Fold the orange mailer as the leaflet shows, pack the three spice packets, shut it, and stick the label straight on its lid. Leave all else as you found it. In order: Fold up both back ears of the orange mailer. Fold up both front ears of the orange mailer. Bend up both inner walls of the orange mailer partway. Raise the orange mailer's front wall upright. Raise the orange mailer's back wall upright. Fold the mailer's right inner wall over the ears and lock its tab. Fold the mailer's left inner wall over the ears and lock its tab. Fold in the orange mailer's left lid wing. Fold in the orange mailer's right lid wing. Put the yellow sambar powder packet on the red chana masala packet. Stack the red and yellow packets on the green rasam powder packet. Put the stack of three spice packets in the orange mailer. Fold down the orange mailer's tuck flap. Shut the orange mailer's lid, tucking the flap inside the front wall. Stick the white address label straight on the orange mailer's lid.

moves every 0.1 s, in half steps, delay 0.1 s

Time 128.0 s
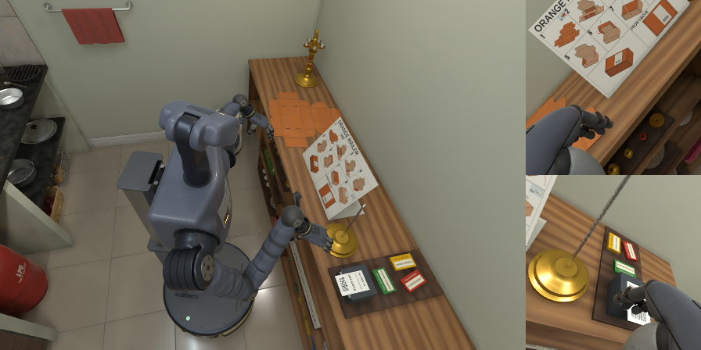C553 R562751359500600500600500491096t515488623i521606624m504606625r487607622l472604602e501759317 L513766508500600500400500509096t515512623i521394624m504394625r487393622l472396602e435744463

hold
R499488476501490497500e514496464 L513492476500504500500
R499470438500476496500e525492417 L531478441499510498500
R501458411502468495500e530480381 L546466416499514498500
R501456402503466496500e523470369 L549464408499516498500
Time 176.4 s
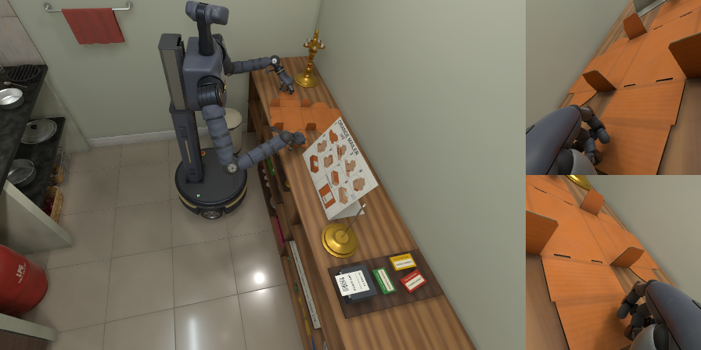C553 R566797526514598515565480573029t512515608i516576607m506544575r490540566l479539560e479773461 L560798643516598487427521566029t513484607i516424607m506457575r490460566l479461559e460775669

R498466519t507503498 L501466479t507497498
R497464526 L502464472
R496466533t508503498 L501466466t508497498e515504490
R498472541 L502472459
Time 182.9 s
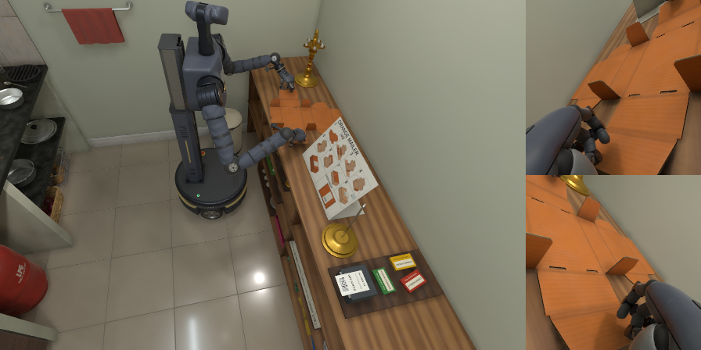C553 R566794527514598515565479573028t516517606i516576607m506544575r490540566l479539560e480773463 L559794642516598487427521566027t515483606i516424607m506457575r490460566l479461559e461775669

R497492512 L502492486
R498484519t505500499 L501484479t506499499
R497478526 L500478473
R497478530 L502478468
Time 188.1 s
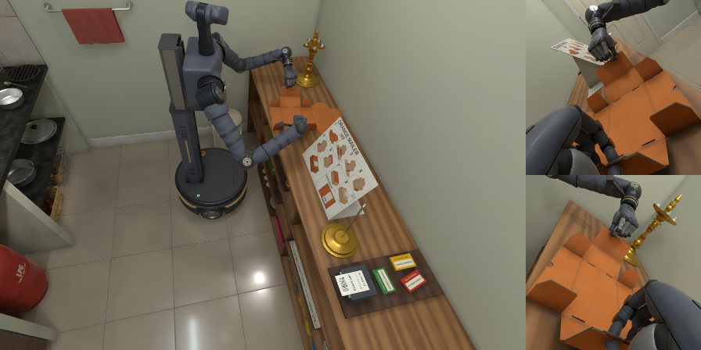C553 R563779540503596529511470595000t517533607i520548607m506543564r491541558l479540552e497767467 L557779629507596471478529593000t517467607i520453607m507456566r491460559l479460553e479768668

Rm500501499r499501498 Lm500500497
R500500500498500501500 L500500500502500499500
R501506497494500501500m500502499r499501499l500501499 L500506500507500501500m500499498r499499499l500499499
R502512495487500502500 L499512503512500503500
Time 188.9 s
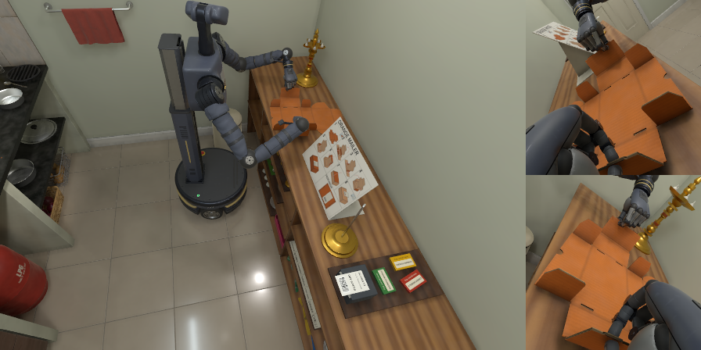C553 R563784539501599513511487599000t517533607i520548607m506546562r490542556l478542551e501765468 L557784629503599488477512596000t517467607i520452606m507455562r490458556l478458551e481766669

R499524512472500502500 L501522488528500507500
R500522513472500502500 L501522488528500507500
R500518513473500504500 L501520488525500506500
R499514512475502503500 L500514487522500505500
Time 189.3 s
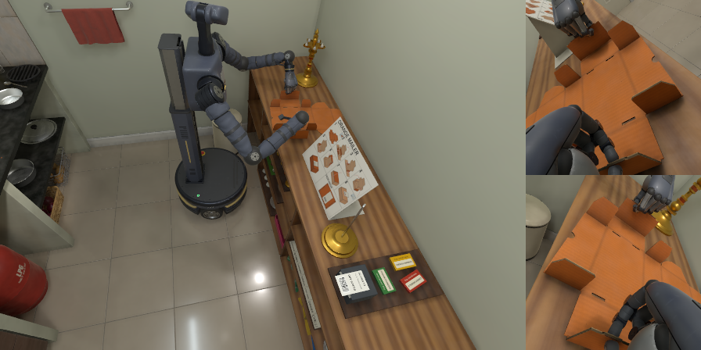C553 R563788540499600492511508599000t517533607i520548606m506546562r490542556l478542551e506762472 L557788627499600508477492597000t517467607i520452605m507455562r490458556l478458551e485765668

R499510512481502502500 L501514488518500505500
R500510509486500502500 L500514491515500504500
R500508504492500502500
L500510500504500503500
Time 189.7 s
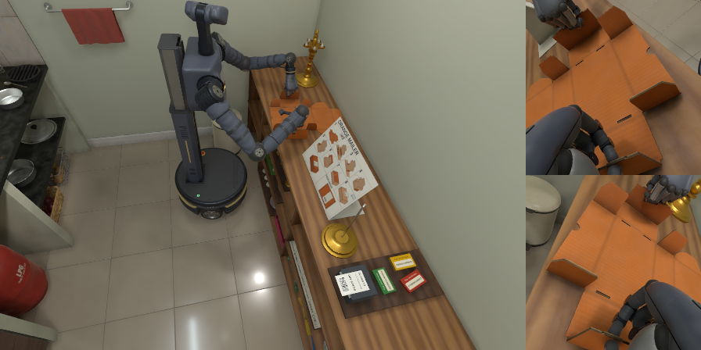C553 R563789542498598481511519598000t517533607i520548606m506546562r490542556l478542551e510761476 L557789626497598519477481596000t517467607i520452605m507455562r490458556l478458551e488764667

L499510503
hold
Rt500504496i502490493r500501500
hold
R499506498t500503497i502492495 L499510503498498501500t500497497i501507496
R499502494t500501499i500497498r500499500 L498506505t500499499i501503499
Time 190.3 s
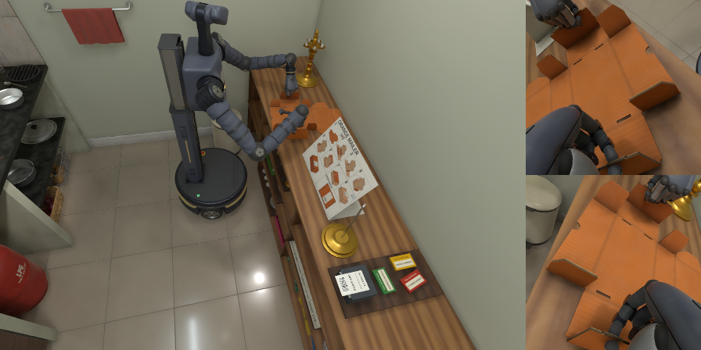C553 R563789542498598481511519598000t517533607i520548606m506546562r490543556l478542551e510761476 L557789626496598519477481595000t517467606i520452605m507455562r490458556l478458551e488763667

R497500490504500500500t500499500i500501500 L495502509496500500500t500501500i500499500
R498498486513500498500t500498500i500502501 L494500516486500498500t500503500i499498500
R499496480521500499500t500496501i499503501 L496498520478500495500t501504502i499497501
R500496478528498498500t500495500i499504501 L496498524472500493500t500505501i499496501
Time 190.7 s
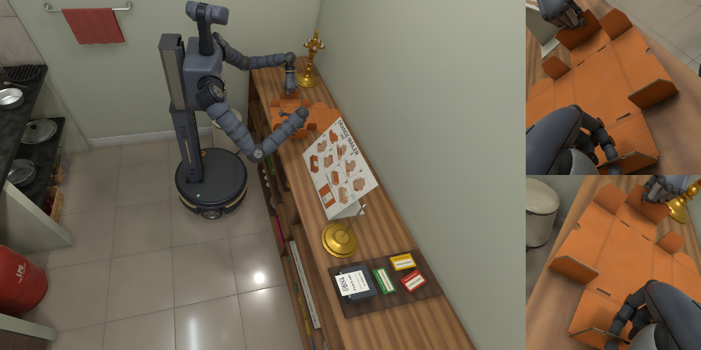C553 R562788539499600492511508599003t517530607i519550607m506546562r490542556l478542551e506762472 L557788629498600507477492597002t518470607i520450606m507455562r490458556l478458551e485764669

R500496473531500496500t500488499i498517500m500499505r500500503l500498504 L497496526470500492500t499512499i497483501m500501505r500500503l500500503
R503498470531500496500t498480502i497524500m500498507r500499504l500499503 L499496529470498492500t498517503i497478501m500501506r500501504l500501503
R502496468527500496500t497487505m500499504r500499507l501498506 L499496529472498493500t498515504i497478501m499499507r500502507l501502506
R502492472521500499500t498493502i498513500m500499507l500499503 L498494528480500494500t499507502m499500506l500501504
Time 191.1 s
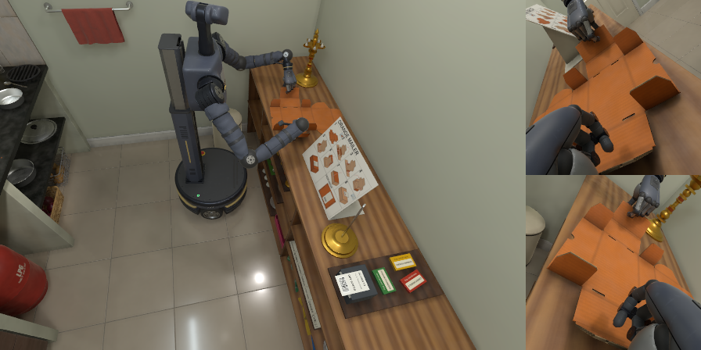C553 R563788534502599511511489599029t515513609i517572607m506544568r490541560l478540554e498764465 L556788634503599488476512596028t516485610i517429607m507456568r490459560l478460554e478766671

R501486479517500498500t500502498r500499504l500500503 L499488521485500496500t500499497m500500505r500500504l500500503
R501472488t501504496m500500505r500499503l500500502 L499472512490500498500t500496496m500501504r500500502l500500502
R499462498504504500500t501504497r500500502 L499460503496498500500r500500502
R500460504504514500500m500500501r500500502e500500500 L503458496499488498500t500498499
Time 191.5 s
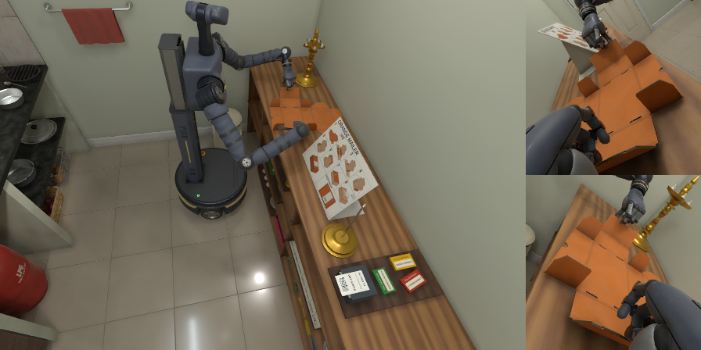C553 R563782532503598520512480597029t515516607i516577607m506544573r490540565l478540558e497764463 L556782636505598480476520595029t516484607i516424607m506456574r490460565l478460558e478765672

R502468508503524501500l501500501 L503466492499476498500l500500501
R502478513500530500500 L503478488498470501500r500500501
R502484514500532500500 L505486487500466500500
R504490513500532500500 L505492487500466500500l501501501
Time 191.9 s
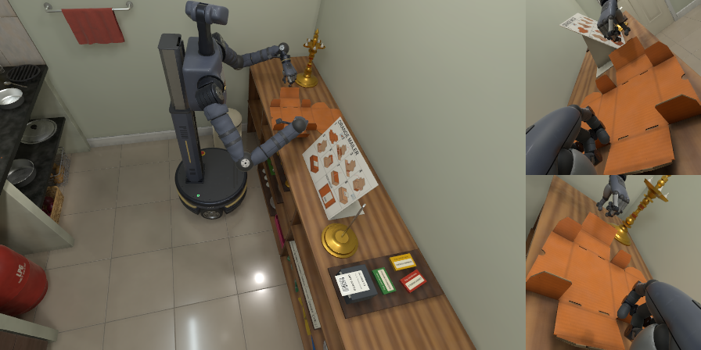C553 R564777534507598520534479592028t516517607i516577607m506543574r490540566l479540559e494765463 L557777634510598482454521586028t516483607i516424607m506456574r490460566l478460559e474767673

R503490512500532500500 L506490488500468500500
R502490513500534500500l500499501 L506490488500468500500e484516490
R502492514500534500500 L505490487500468500500
R502492514500532500500 L504490485500468500500
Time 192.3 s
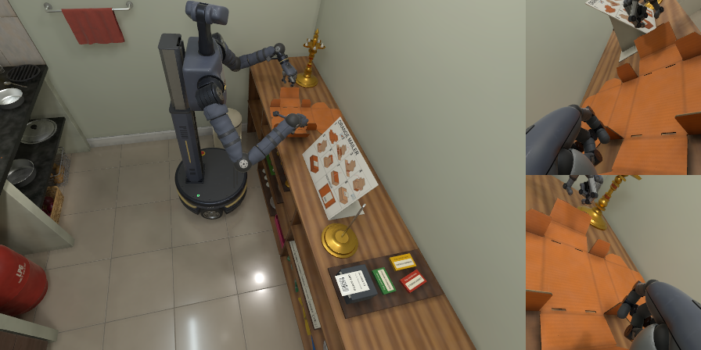C553 R565775537511598518554479582028t516517607i516577607m506543574r490540566l479539560e492767463 L559775631513598484437521575028t516483607i516424607m506456574r490460566l479461560e471769671

R502490513500530500500 L503492488500470500500
R502494508499518498500 L503494492499480498500
R501498502499506498500 L501498497
R500500500
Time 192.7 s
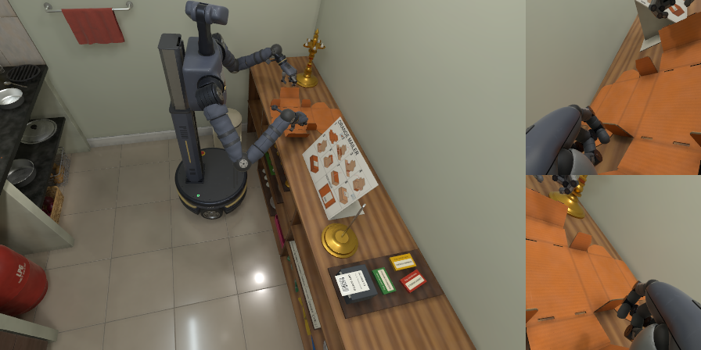C553 R565773538514598516564479574028t516517607i516577607m506543574r490540566l479539560e492769465 L559773630516598486426521564028t516483607i516424607m506456574r490460566l479461560e469771670

hold
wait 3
L498502501501500502500
hold
L500500500
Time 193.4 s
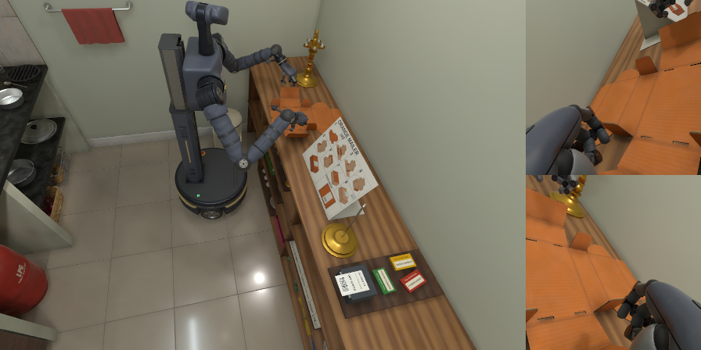C553 R565774538514598516564479574028t516517607i516577607m506543574r490540566l479539560e492769465 L559774630515598486426521564028t516483607i516424607m506456574r490460566l479461560e469771670

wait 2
Lt500501501i500497501m500500501
Lt501510509i500488504m499496513r500501505l500500501
Lt502525513i501466506m498473535r498491529l500500515
Lt501540507i503456501m498435538r495457547l497480540
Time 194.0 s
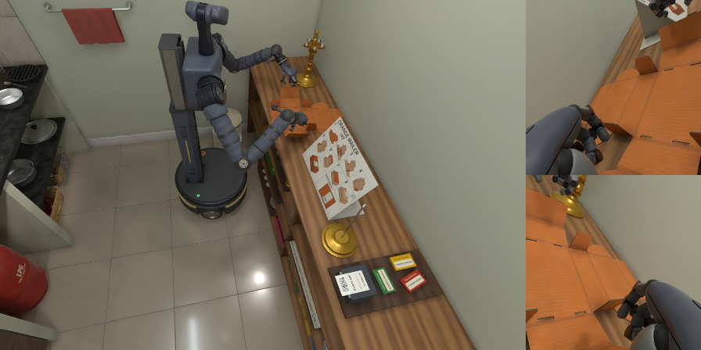C553 R565774538514598516564479574028t516517607i516577607m506543574r490540566l479539560e492769465 L559774630515598486426521564047t517493615i516410613m505452589r490461575l479462563e469771670

Lt498543492i505461495m499421521r494425537l492438539
Lt496530488m500442502r497425513l489416509
Lt498515490m500473494r502448492l490434486
Li501498498m500489495l498469479
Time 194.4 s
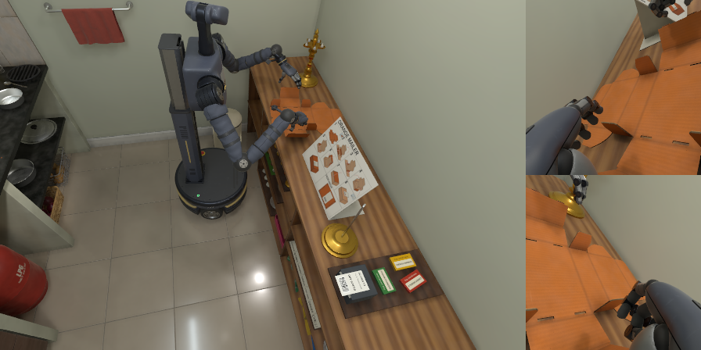C553 R565774538514598516564479574028t516517607i516577607m506543574r490540566l479539560e492769465 L559774630515598486426521564096t514534609i521371608m504375611r485380610l468384593e469771670

Lt501502497r502489494l501491491
Rt500499501i500502501m500500501
Rt501490509i500511504m499504512r500499504l500500501 Lm500499499
Rt502475513i501534506m498527535r498509529l500500515
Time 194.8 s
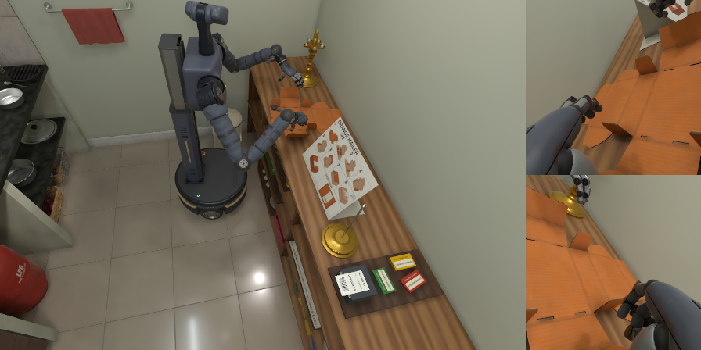C553 R565774538514598516564479574032t516515609i516580609m506544577r490540567l479539560e492769465 L559774630515598486426521564096t515536607i521371607m504369608r487369604l470376585e469771670

Rt501460507i503544501m497565538r495545548l497521540
Rt498457492i505539495m499579521r496579537l491561539
Rt496470488m500558502r496577512l487583510
Rt498485490i503509496m500527494r501551491l493566486
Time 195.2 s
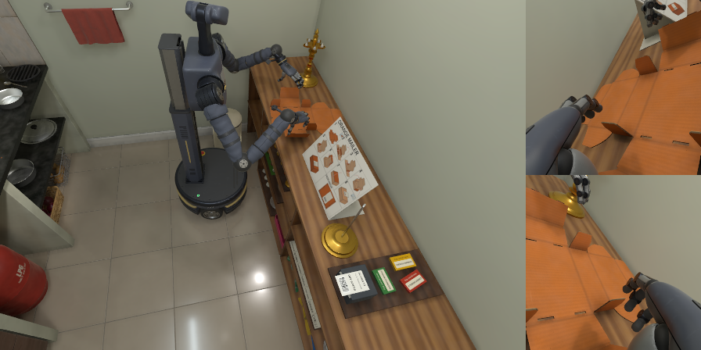C553 R565774538514598516564479574096t514468611i520628608m504623612r485617612l468607599e492769465 L559774630515598486426521564096t515536607i521371607m504370608r487369604l470376585e469771670

Rm500511495r502520491l499529483
Rt501498497r502509495l502508492
R503498512499510503500t501507506i500491507m500493507r502492507l503491508 L493500495494496501500t500494506i500508507m500509507r500508507l502508508
R509498533499526507500t500512509i500487511m500489510r501489509l503492508 L484498485481490502500t500488510i500511510m500512510r500512510l502511511
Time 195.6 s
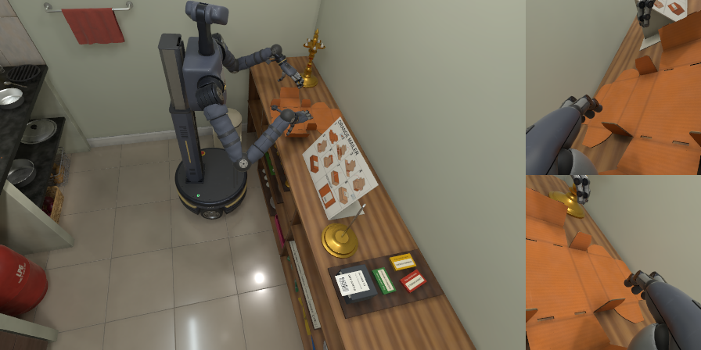C553 R566774539514598515567480572096t515465608i521628608m504628610r487628607l470621588e493769466 L559774629515598485426521563096t515535608i521372608m504371609r487370605l470378587e469771670

R513496549498536510500t500511509i500487510m500488510r500488509l502491509 L479498479470486503500i500510509m500512510r500512510l502512511
R514496553497540512500t500509506i500487509m500488508r500489508 L478500477469484504500t500491506i500512508m500512508r500512509l500511509
R515496550497542512500i500493504m500494503r500496503l500495504 L477500476469484504500t500495503i500513508m500513508r500512508l500508505
R515496550496542511500t500504502i500494503m500494503r500495503l500495503 L476500474469484504500t500496502i500513507m500512506r500512506
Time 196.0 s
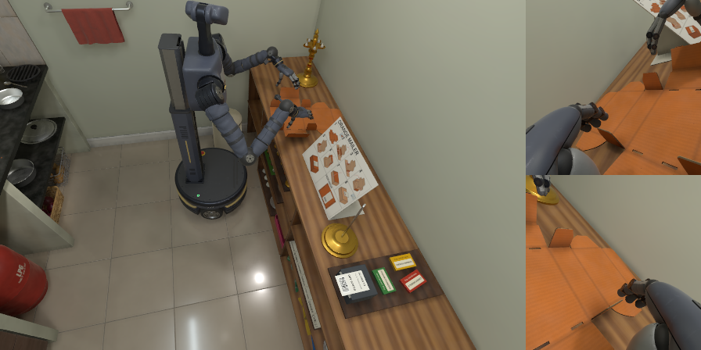C553 R569773551508599510588489546096t515478618i521612621m504613622r488614618l472610598e501771480 L553773623516591463418533546096t515522618i521389621m504389623r487388620l472396602e461777665

R514496551498540510500t500504502 L474498475469484506500t500496502i500505503m500505503r500507503
R514496551498540510500t500504502m500499500 L474498475469484506500t500495503i500504502m500503501r500504501
R515496555496540511500t500503500i500495502m500497501e536486576 L476500474469484504500t500492504
R514498562496538511500t500496498i500500501m500500501e546470564 L476502474469484504500t500497501i500503501m500503500
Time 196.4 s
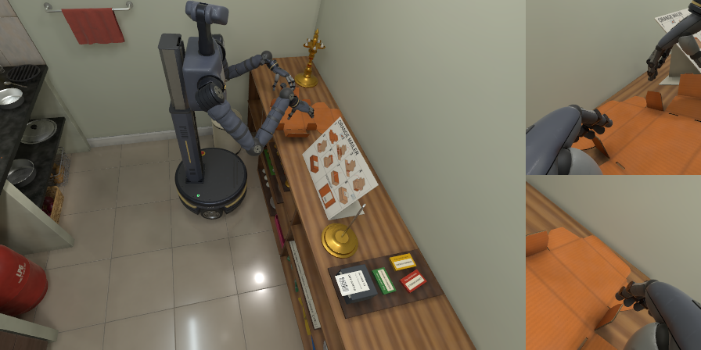C553 R571772561503600507598496522096t515483620i521609622m504611623r487612619l472605602e508770497 L549773617518583447412538530096t515516621i521394624m504394625r488394621l472397602e452783658

R510506571497530508500t500503501i500501500m500501500e548458548 L474500475469484504500t500487503i500510503m500506501
R503516581500518504500t500514504i500496501m500498500e544454536 L474500475469484506500t500497501i500500501m500500501
R498526583501508502500t500503502i500500499m500500499e537460531 L476502474469484506500t500490503i500503501m500502501e453520438
R494536580m500500501l500502499e519478540 L475504472469484504500t500505500i500495499m500497500l500499500
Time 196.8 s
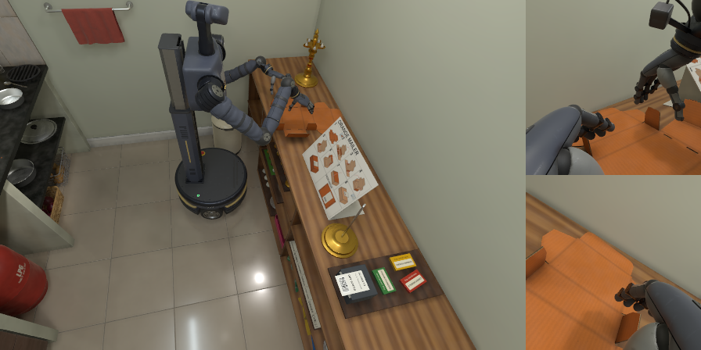C553 R572775577500600505600500506096t515490622i521606623m504609623r487611619l472605602e518761506 L543772611523569431409539509096t515509623i521398625m504396626r488394621l472397602e441788646

R495550564m500501500 L480516476471486505500t500501499i500501500m500500499
R497568539 L485538483478488504500t500490502i500504501m500503500e447500472
R498574519l499502498 L492552488486492502500t500501500i500497499m500499499l500501501e454494498
R499566507 L499550494i500496499m500498500
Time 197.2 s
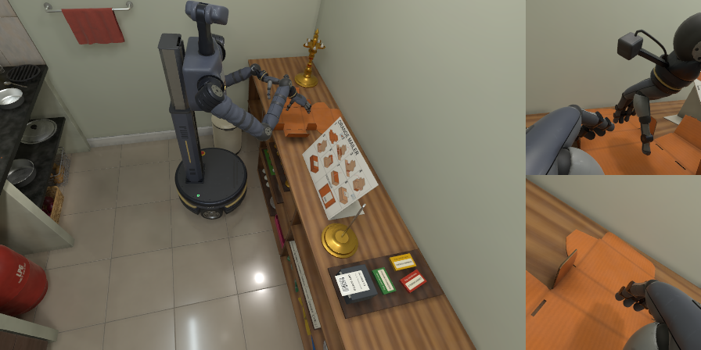C553 R572789587500600505600500506096t515484621i521610622m504610623r487611619l472607601e516764512 L540779607528557423407537494090t515504625i521400626m504398626r488394621l472396602e430788639

R500544500500500500500l499502498 L502534499
Rl500502499 L503514501
Rl500502499 L500504500
R500500500l500502498 Lt500501500
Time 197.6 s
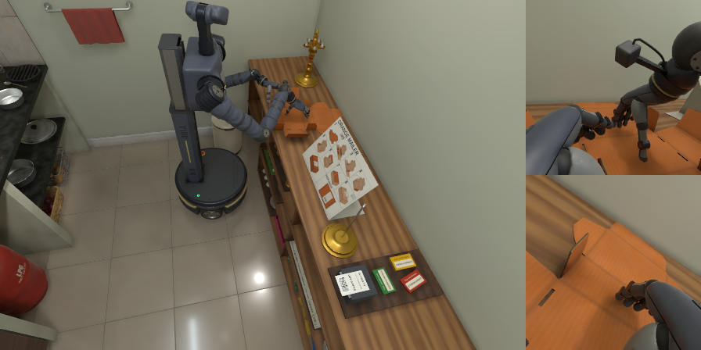C553 R572794587500600505600500506096t515484621i521610622m504610623r487611619l472607601e514766511 L541783607528557423407537494096t515511623i521395625m504395625r488394621l472397603e429788639

hold
R498506501l499502499 L497508499
R494516501l499502499 L495524498
R491522500 L495534498
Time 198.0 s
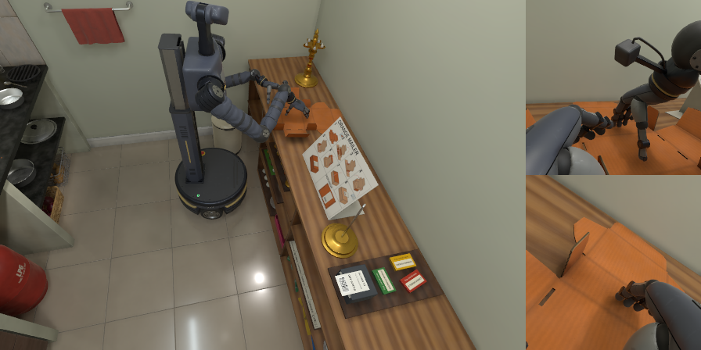C553 R571797587499600505600500506096t515484621i521610622m504610623r487611619l472608600e513766511 L540787607528557423407537494096t515512623i521395625m504395625r488394621l472397603e428788638

R495520498l500502499 L502532499
R497516499l500501499 L512522501
R497520499 L520514504500498500500
R497520499 L524502504496500500500
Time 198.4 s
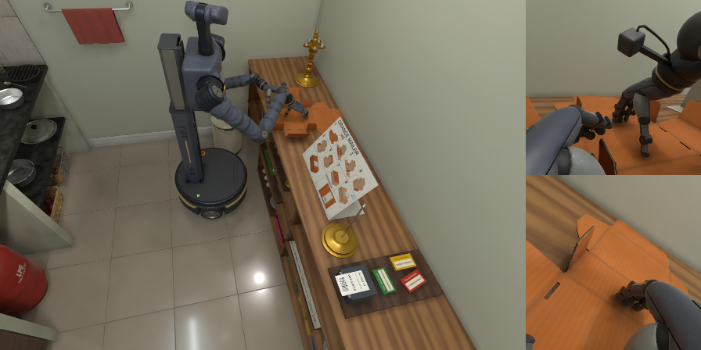C553 R570798587502600505600498506096t515483621i521610622m504611622r487611619l472607601e512767511 L542791607528557423407537494096t515512623i521395625m504395625r488394621l472397603e429788638

Rm501499502 L524490504488504499500
Rt500502500i500502499m501501500 L526480503479508499500
Rt500506501i500499500m500499500 L528476502472510502500t499497501
Rt500510502i500497501m500498500 L532474502470512503500
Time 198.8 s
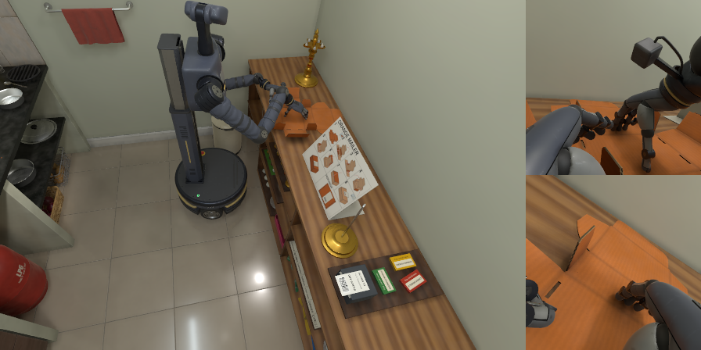C553 R570798588501600505600499506096t515485621i521610621m503614621r487611619l472606601e512768511 L547786607523543413407536494096t516516622i521395625m504395625r488394621l472397603e436789639

Rt500515504i500494502m501495501 L538474504470512501500t499494502
Rt500522504i499491503m501492502 L542476504470510501500t499492503
Rt500522504i499492502 L546480502473508504500
L547488502479508503500t497490503
